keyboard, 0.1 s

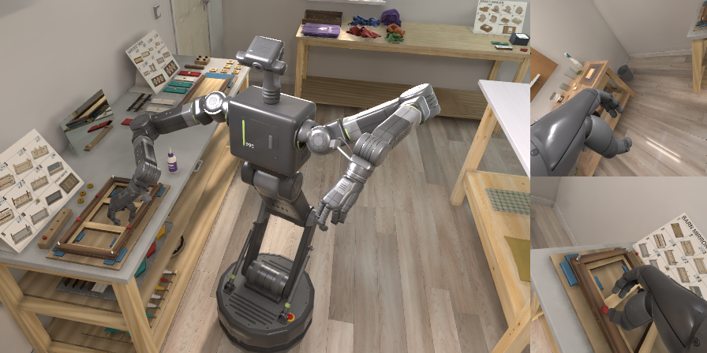R -509 1032 1046, -8 100 3, -94 -7 -35, 26, tips 15 26 124, 24 67 125, 6 67 126, -10 40 66, -21 39 59. L 190 757 776, 0 100 0, 75 0 66, 46, tips 15 -16 124, 24 -77 125, 6 -77 125, -10 -40 66, -22 -39 60. Base. Camera 1119, 1 62 79, 100 -1 0

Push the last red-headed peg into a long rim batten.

R> a14 r15 s5 q1
